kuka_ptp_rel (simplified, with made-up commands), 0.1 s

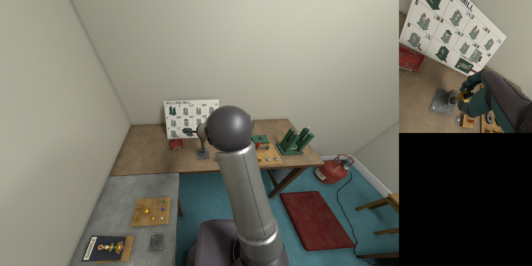R joints -36 38 -14 98 -35 14 61, 585 213 959, -1 0 -100, 100 -2 -1, 21, tips 16 28 124, 24 63 125, 6 66 125, -10 41 56, -22 41 52. Torso joints 724. Base. Camera 23 166 1612, 70 9 -71, 13 -99 0

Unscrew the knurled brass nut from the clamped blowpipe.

PTP_REL {A1 7.97, A2 0.53, A3 8.37, A4 -0.04, A5 1.46, A6 -0.53, A7 -10.35}
GRIP(6.0)
